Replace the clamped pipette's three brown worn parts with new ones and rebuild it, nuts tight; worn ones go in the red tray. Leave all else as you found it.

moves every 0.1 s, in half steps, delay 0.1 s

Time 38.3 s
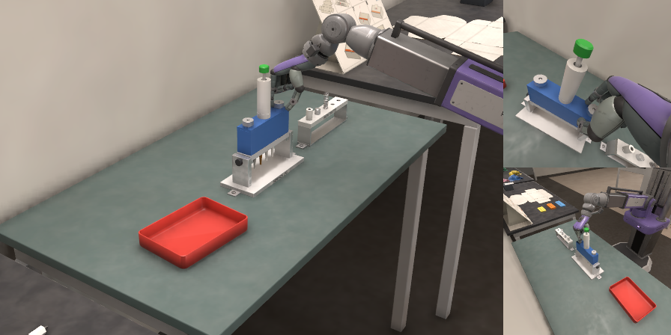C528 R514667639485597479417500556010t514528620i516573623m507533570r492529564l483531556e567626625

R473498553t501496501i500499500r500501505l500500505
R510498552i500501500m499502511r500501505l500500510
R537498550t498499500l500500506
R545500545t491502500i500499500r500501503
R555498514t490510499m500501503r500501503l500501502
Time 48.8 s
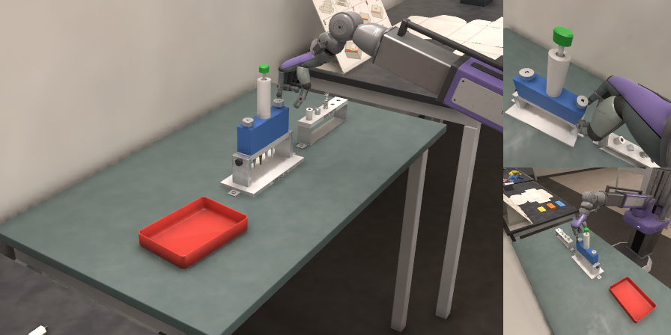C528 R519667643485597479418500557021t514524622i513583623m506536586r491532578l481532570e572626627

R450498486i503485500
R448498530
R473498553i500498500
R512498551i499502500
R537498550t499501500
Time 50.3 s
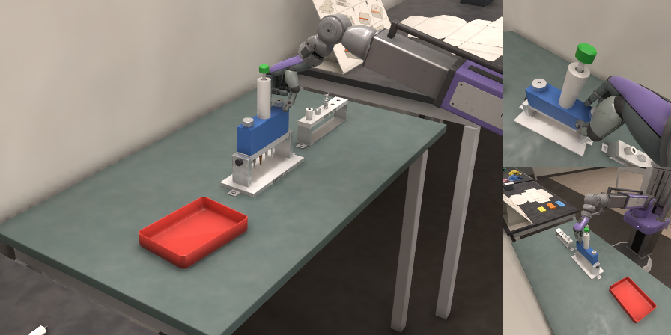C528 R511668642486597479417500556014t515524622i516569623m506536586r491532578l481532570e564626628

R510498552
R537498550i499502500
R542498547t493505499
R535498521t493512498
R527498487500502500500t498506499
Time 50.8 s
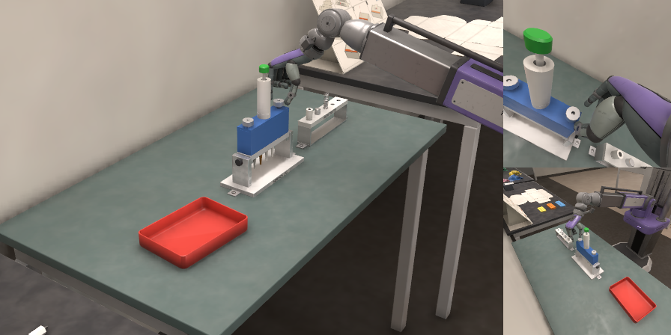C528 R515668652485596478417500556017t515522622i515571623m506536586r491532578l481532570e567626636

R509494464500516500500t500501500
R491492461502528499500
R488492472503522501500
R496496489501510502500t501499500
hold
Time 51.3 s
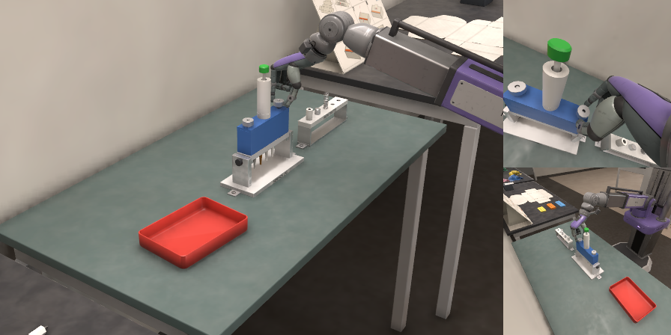C528 R516667646482597481426499567014t514524622i515571623m506536586r491532578l481532570e568626626

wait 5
Rt500503500i500499500
Rt500504500i500497500
Rt500504500
Rt500504500i500497500
Rt500504501i500496500
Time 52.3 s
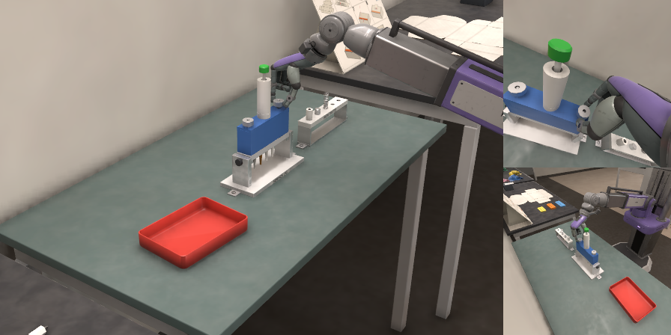C528 R515667646482597481426499567010t515527622i515569623m506536586r491532578l481532570e568626626

Rt500501500i500496499
Rt501504498i501495499l501500500
Rt501511496i502489498m500499496r500499496l501500497
Rt502516494i503484496m500498496l502499496
Rm500498496r500499496
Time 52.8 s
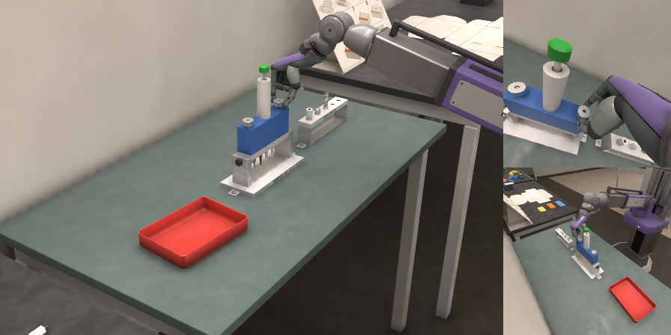C528 R515667646482597481426499567007t515529621i516566623m506536584r491531576l482532568e568626626

R503496501500496500500m500498496r500499496l502500496
R503496501500490500500i501485497m500498496r500499496l502500496
R503498501500482500500m500499496r500499496
R501498502500474500500m500499496r500499496l501499496
R501498502500468500500t501513496i502484496m500499496r500499496l500499496
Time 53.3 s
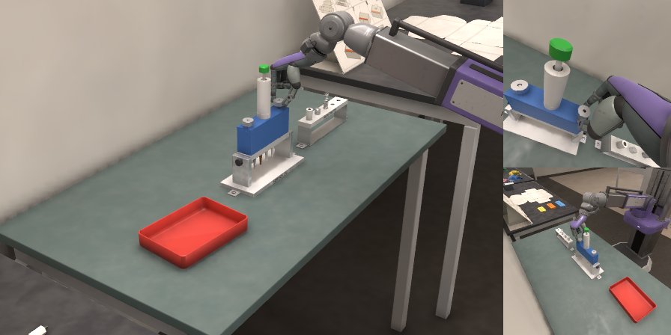C528 R516667646484597480420499560005t515531621i515567623m507533578r492530571l484531562e568626630

R501498502500464500500m500499496r500499496
R501498502500462500500m500499496r500499496l500500498
R500498500500460500500m500499496r500500496
R502492499498464501500
R503484501497472499500t502514495m500500497r500500497l500501499
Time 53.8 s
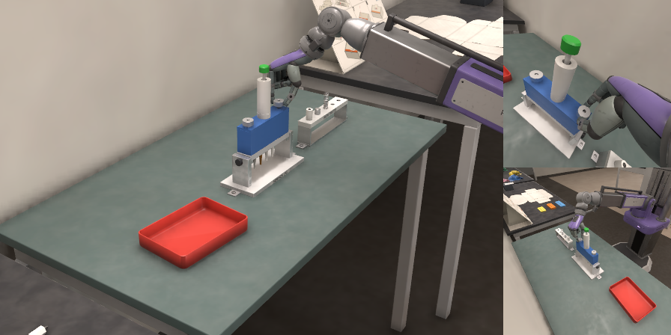C528 R515667646492597476405499532004t515530621i515566623m507532573r492528566l483530558e567625639

R505464497499482498500
R514436492
R532426479
R554440461
R563484454
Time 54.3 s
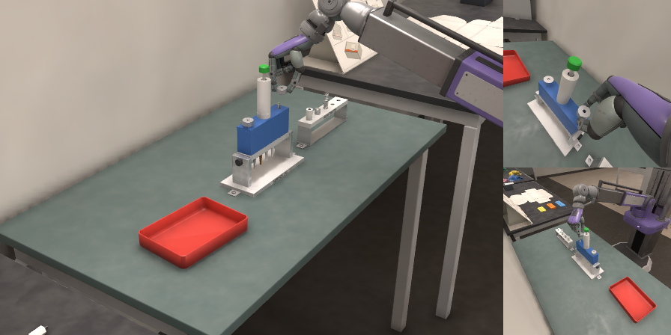C528 R519655643495597475402500521004t515530621i515566622m507532570r492528565l483531556e571614638

R561536455
R552580462
R541596471
R532602476
R527604482500498500500
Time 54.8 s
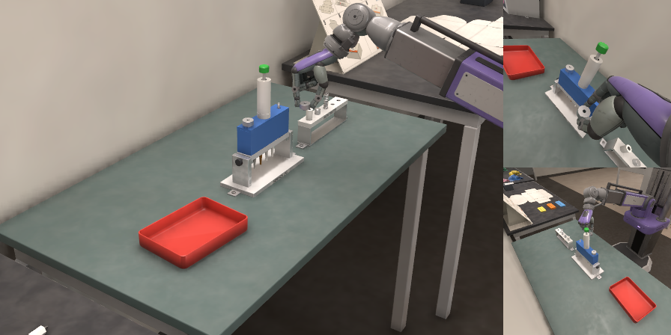C528 R532669633495597475402500522004t515530621i515566622m507532570r492528565l483531556e583631628

R523606484
R521608488
R516600491
R509588495
R505572497
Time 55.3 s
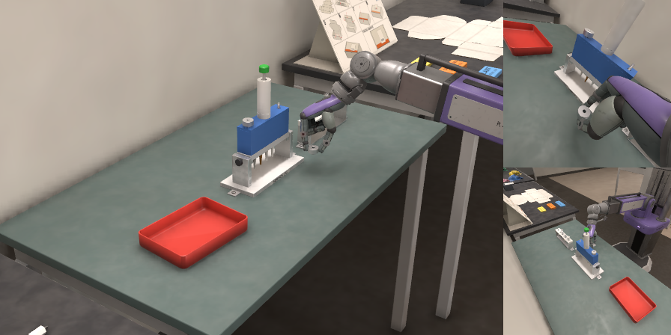C528 R537696630495597475402500521004t515530621i515566622m507532570r492528565l483531556e588653625

R503554498
R503534501
hold
hold
hold
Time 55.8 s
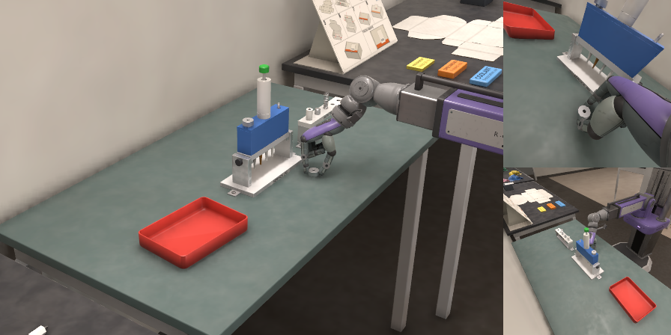C528 R537707629495597475402500521004t515530621i515566622m507532570r492528565l483531556e588659625

R502498499
Rt502511497i501489498
Rt501504499i501496499
Rt500499500i500501500r500500499
Rr499500500
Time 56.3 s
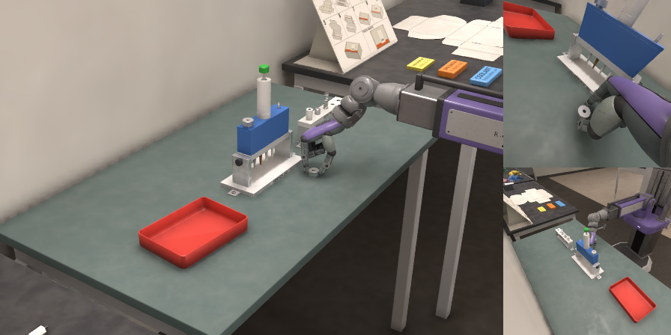C528 R537707629495597475402500521006t515529621i515567623m507532570r492528565l483531556e588659625

Rt500499500r499500500
Rt500499500i500501500r501500500
Rt500497500i500503500r501500500
Rt500496500i500504500
Rt500496500m500500503r499500502l500500502
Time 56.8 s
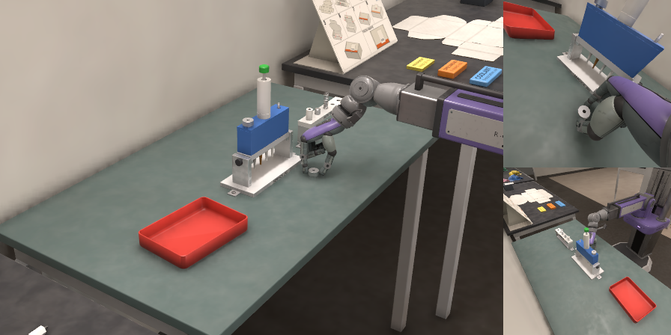C528 R537707629495597475402500521011t515526622i515570623m507532570r493528565l483531556e588659625

Rt500497500m500500506r499501506l500499505
Rt500498500i500501500m500502510l500500509
Ri500501500m500502507r500500505l500500506
Rt500499500r500500505l500500506
Ri499501500m500501503r500501503l500500505
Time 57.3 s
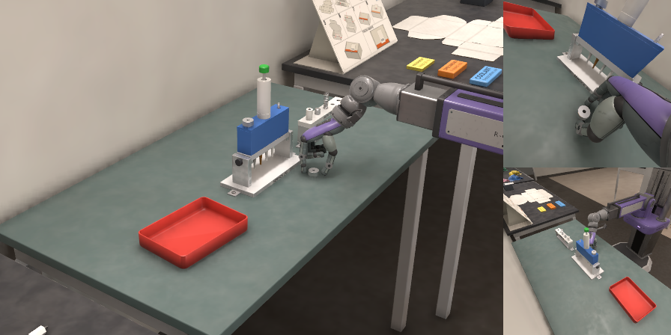C528 R537707629495597475402500521016t515523621i515573623m507533580r492529573l483531564e588659625

R503494501m500501503r500501503
R502474499i500501500m500501503r500501502
R501450497504502500500m500501503r500501502l500501502
R496422489514504496500m499501503
R491400477521506492500m499501503
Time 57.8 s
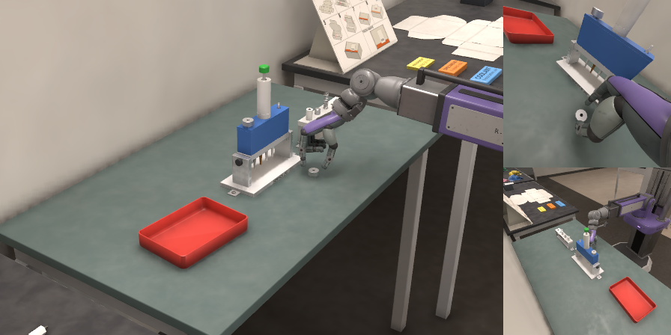C528 R537698629496598479402500522017t515522621i515574623m507535584r492531577l482531569e587652622

R484390465525508492500m500501503l500501502
R478392459529508490500m500501502
R468394458532508491500m500501501
R456400461532508491500l500501501
R441406467532510491500
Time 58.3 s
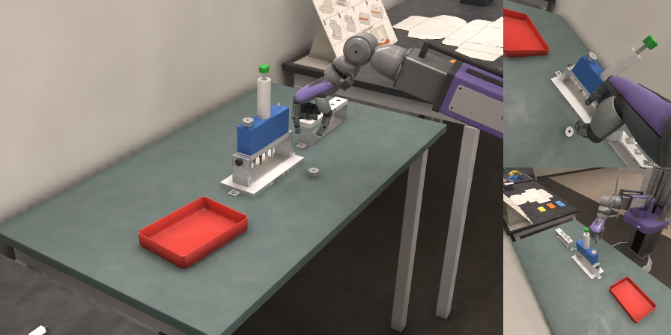C528 R530671620503600504404502529018t515522621i515574623m506536587r492531578l482532570e578628604

R428414473533510490500
R415428482532508488500
R405442488531508489500
R396470496530508492500
R399500501528508493500
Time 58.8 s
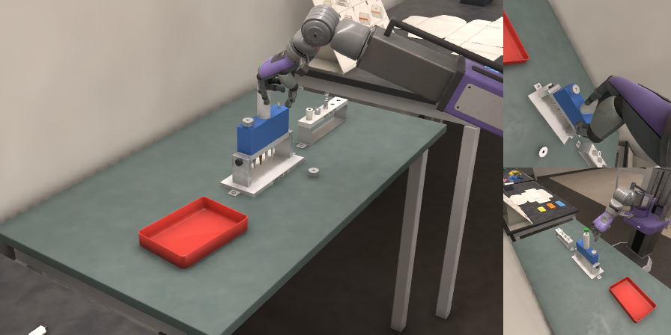C528 R508655617514594530407502538018t515522621i515574623m506536586r492531578l482532570e551614589

R423536503525506492500
R457560502520504495500
R487564501511502498500
R498550501
R503528501
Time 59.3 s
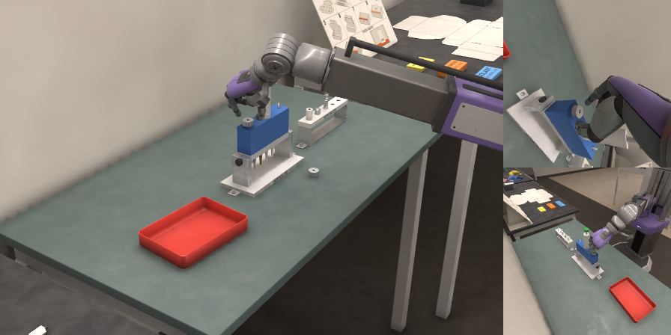C528 R496667617520588543409500541018t515522621i515574623m506536586r492531578l482532570e538626583

hold
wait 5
Rt501502500i500499500
Rt501506500i500495500
Rt500509501i500492500
Rt500509501i500491500
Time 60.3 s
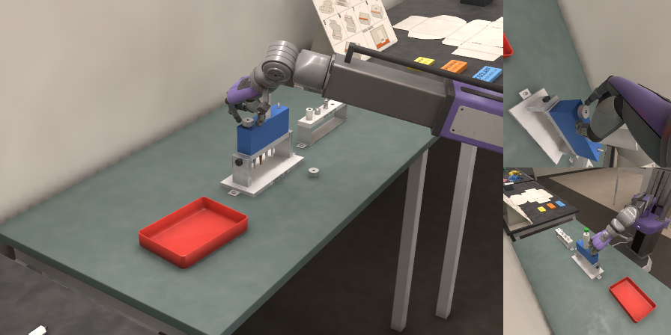C528 R496668617519588542409500541016t515524621i515573623m506536586r492531578l482532570e538627584

Rt500503500i500495500
Ri500499500
Rt502520491i503478494m500499498r500500498l501500499
Rt506539478i508459482m500498496r500499496l501499496
Rt508548466i512447469m500498496l502499496
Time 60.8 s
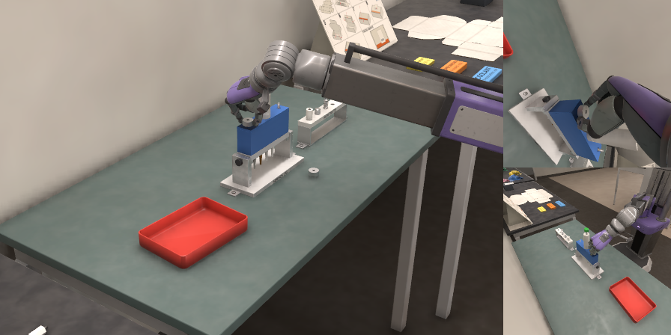C528 R496668617519588542409500541005t515531621i515567623m506536586r492531577l482532570e538627584

Rt508547467m500498496r500499496l502499496
R503496501500492500500m500498496r500499496l502500496
R503496501500476500500t508545468i512447468m500499496r500499496l501499496
R504496502500464500500t507544469m500499496r500499496l501499496
R504498502501460502500t506543470i512447469m501499496r500499496l500499496
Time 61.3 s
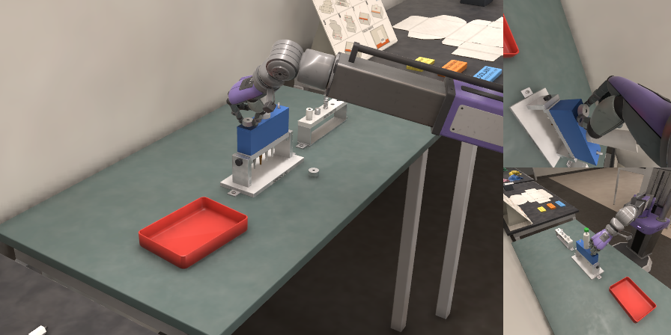C528 R497668617514588545404500528002t517534620i515568623m506533579r492529571l484530562e542628586

R502496503501460502500t506542471m501499496r500499496
R502496503500460500500t506543470i512446468m500499496r500499496l500500498
R502496503500460500500m500499496r500499496l500501498
R502498503500460500500
R500498504499460503500t505543470i512445467m500500497r500500497l500501499
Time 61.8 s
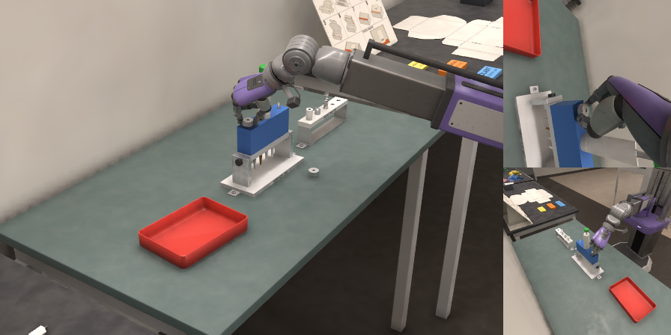C528 R497668618498588547400500495001t518534620i515568623m507532573r492528566l483531558e549628593

R500498504498458501500
R502498503500458500500
R499498503500458500500t504543470m500501498r499501498l501500500
R499496503499468503500
hold
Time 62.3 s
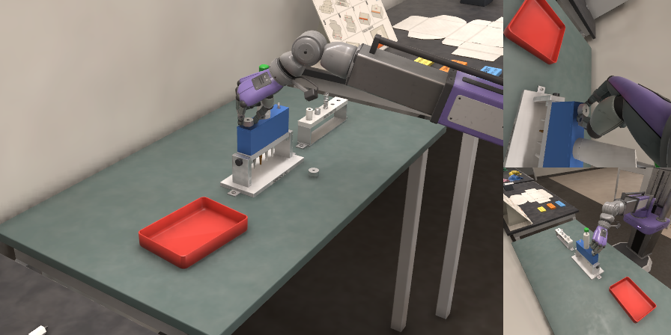C528 R497668618482588544408500462002t518534620i515568623m507533570r492528564l483531557e554628602

hold
R498498501500498500500
hold
hold
R503498501
hold
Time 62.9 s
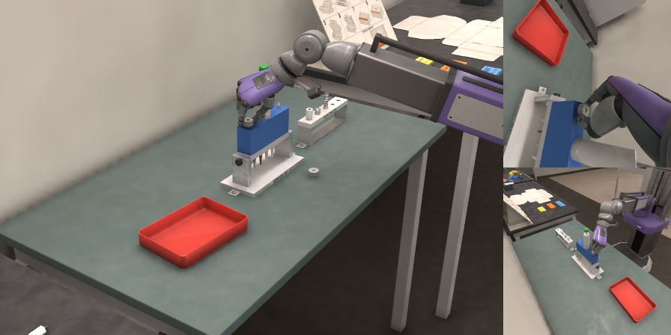C528 R497668618481588543409500459002t517534620i515568623m507533570r492528564l483531557e554628603

Rt504542471i512444466
hold
R503498501
hold
Rt504541473
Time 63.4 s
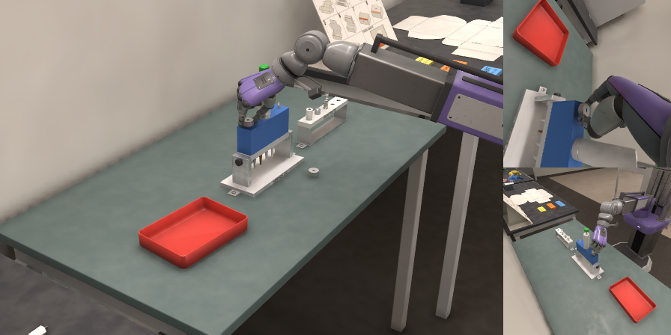C528 R497668618481588543409500459001t516535620i515569623m507533570r492528564l483531557e554628603

hold
Rt504540475i512445468
R498496501500510500500t501521491i505470491r500500499
R494496501500524500500t501500500i500501500r500501500l500501500
R494496501500534500500t500500499r499500500l499500500
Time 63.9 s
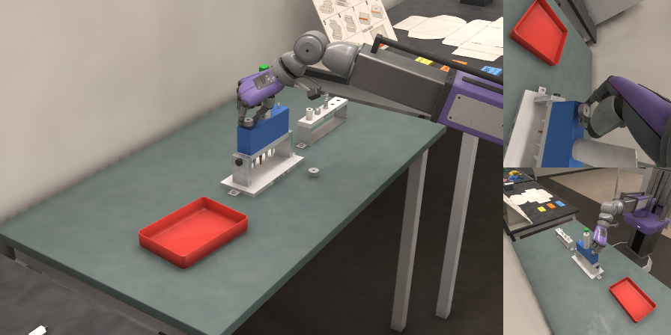C528 R497668618483588544407499464003t516533621i516568623m507533570r492528564l483531557e554628602

R497498502500538500500i499503500r499500500l500499500
R497498499500538500500t500502499r500499500l501500500
R499498498502538499500t500502499i500502500l501500500
R510496494502538499500t500500499i500504500r500500499
R528496484500538500500i500502500
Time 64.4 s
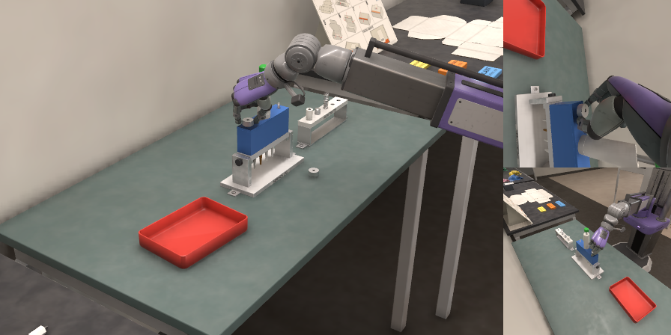C528 R497668618499588547400500498008t515530621i515572623m507533570r492528565l483531556e549628592

R527496470500538500500
R504496456500538500500t500498500i500496500m500500503r500500502l500500502
R474496467500530500500i501490500
R443498498i501491500
R449498532t500496501i500498500m500500505r500500503l500501504
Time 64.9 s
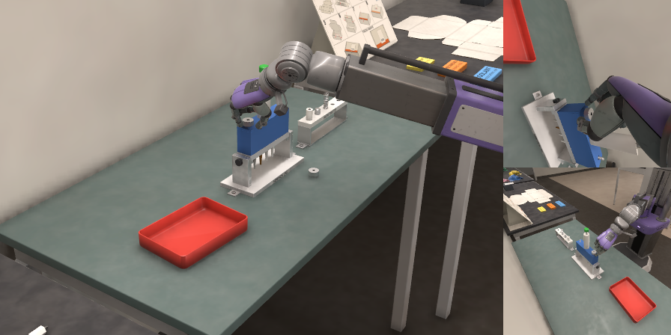C528 R495668612511588545403500525009t515529620i515572623m507533573r492528567l483531558e541627582

R478498550t500495501m500500507l500500506
R510496557t499496501m499503510r500502506l500501510
R521500564t492500501i500499500r500502505l500499506
R539502547t490506501i500499500r500502505l500500504
R560502507t491511499m500501502l500501502
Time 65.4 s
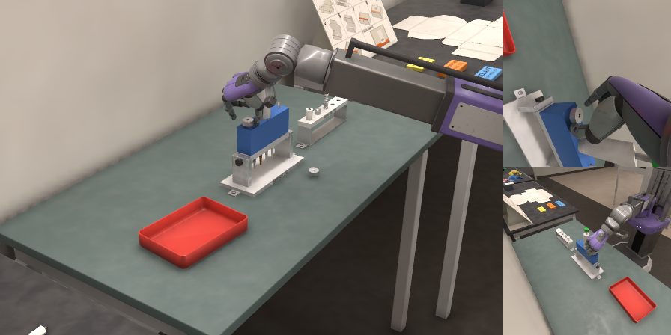C528 R494668623512589545403500525020t517519622i515571623m506535583r492530574l482531566e539627590

R556496469t498504500m500500502r499501502l500501502
R527496452t500501500m500501502r499501502l500501502
R495498445m500501502l500501502
R483500436t502499500r500500501
R467500457i502485500m500500501l500500502
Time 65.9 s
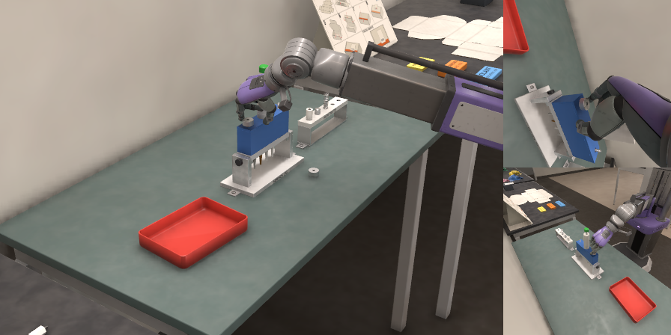C528 R500668613511588545403499525020t514525622i514581623m506536586r491531577l482532569e546628583

R446498495i502485500
R447498531500500500500i501496500
R478498550i500501500
R510498557i500503500
R522500561t494504499
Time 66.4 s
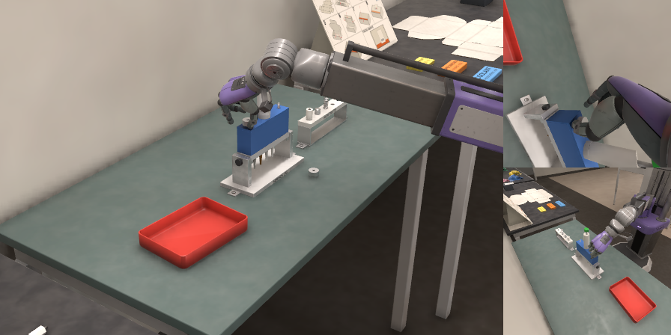C528 R492667618512588545403500525022t523517623i515570623m506536586r491531578l481532570e538627587

R536502546t490509499
R560500507t494511498
R556496469t499503500
R526496450t501500500
R495498445
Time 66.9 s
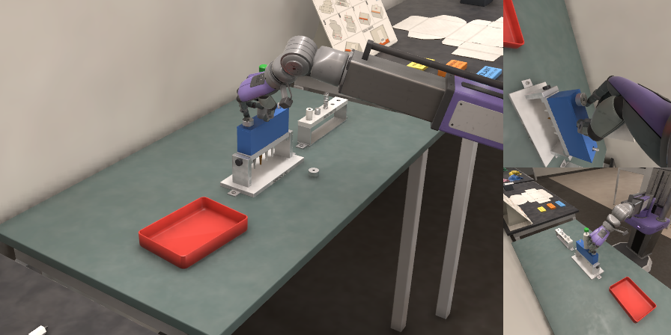C528 R502668621511588546403499525015t513526622i514573623m506536586r491531578l481532570e547628589

R482502434t501499500
R467502452t501499500i502487500
R445498493i502486499
R449498532i500496499
R480498549i500501500
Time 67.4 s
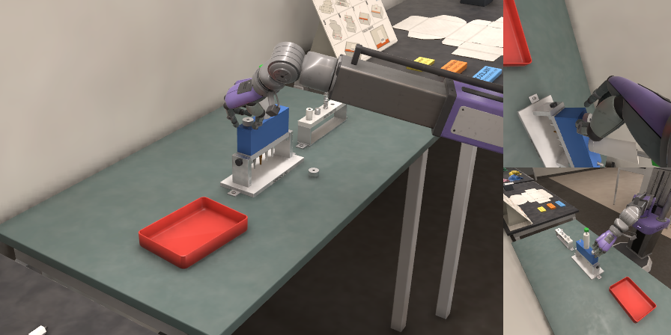C528 R492668614512588546403500525013t515524622i516568622m506536586r491531578l481532570e538627583

R510496557
R520498562i500503501
R537502548t491508499
R560502507t493511499
R556496469t499503500
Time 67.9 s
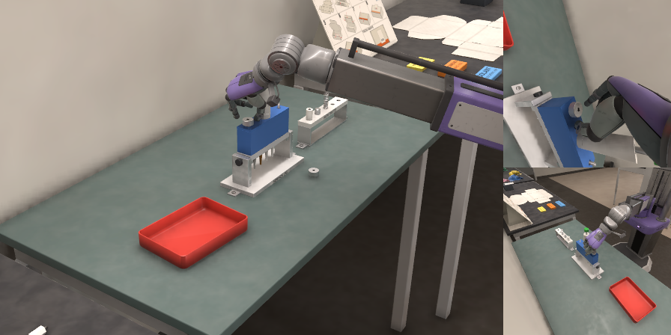C528 R498668624511588545403500525015t514524622i515572623m506536586r491531578l481532570e544628591

R526496450t501500500
R495498445i500499500
R483500436i501493500
R468502454i502486500
R447498492i502486499
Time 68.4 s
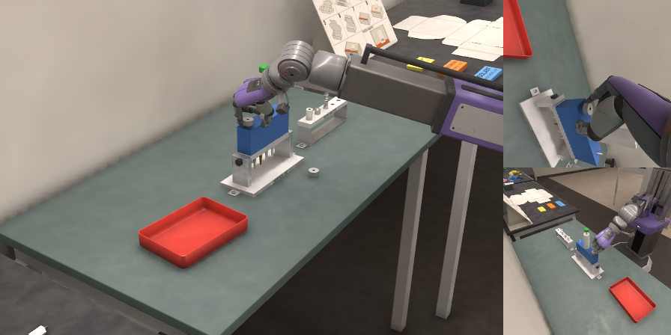C528 R498668611511588546403499525015t515524622i515573623m506536586r491531578l481532570e544628581

R446498518i500496499
R469498514i500502500
hold
hold
hold
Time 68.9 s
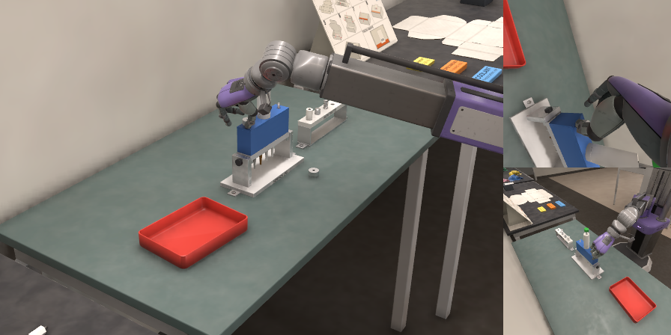C528 R490668613511588546403500525014t515524622i515571623m506536586r491531578l481532570e537627583

R509498523
R515498545
R519496561
R526500561t491501500
R547504540t486504500
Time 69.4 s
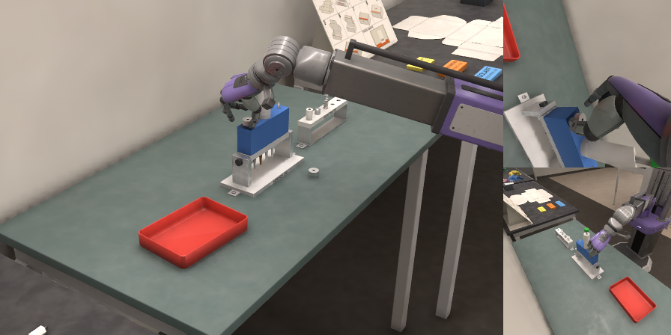C528 R494667622512588545403500525022t521517623i515571623m506536586r491531578l481532570e540627590

R562502496t491509499
R547496461t499503500
R513496448t501500500
R488500440
R478502439i502489500
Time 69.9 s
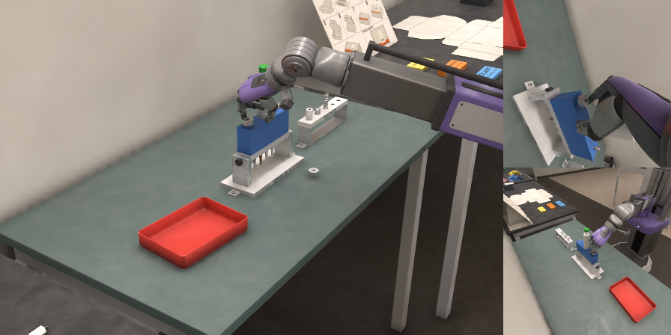C528 R500668616511588546403499525021t514524622i513584623m506536586r491531578l481532570e547628584

R458500472t501500500i503484500
R442496511i501490500
R457498541i500499500
R492498553i499502500
R516498558
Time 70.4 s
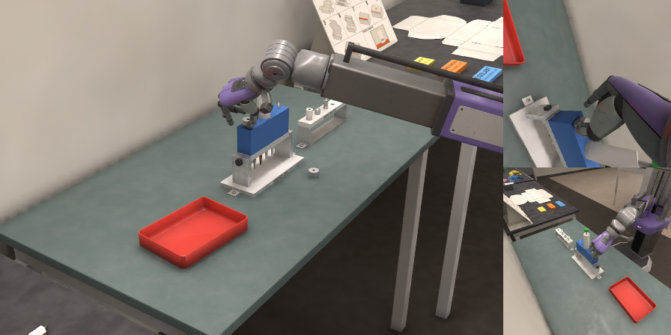C528 R491668616512588545403500525016t520522622i515569623m506536586r491531578l481532570e537627584

R525500559t492504500
R546502535t490510499i500501500
R564500490t495508499
R546496459t499502500
R511496447t501500500
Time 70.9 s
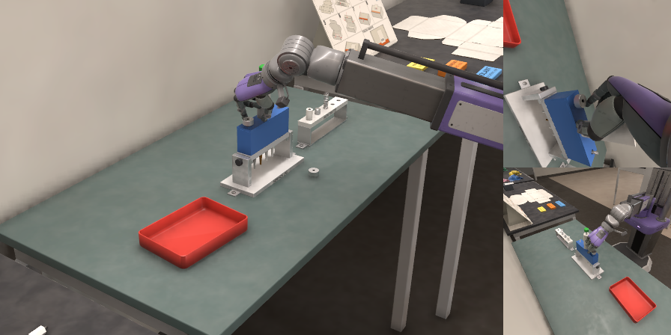C528 R502668621511588546403499525015t513525622i514574623m506536586r491531578l481532570e548628589

R488500440t502499500
R479500436i502491500
R461498469t501499500i503485500
R442498511i501490499
R460500542i500499500
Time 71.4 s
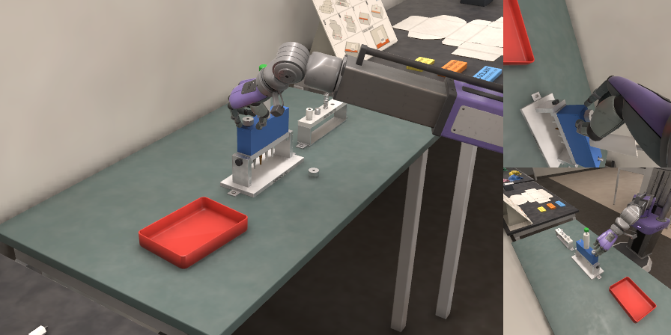C528 R495668611511588546403500525014t515524622i516570623m506536586r491531578l481532570e543628581

R492498553
R517496557i499503500
R525500559t492504500
R545502534t490510499i500501500
R562500491
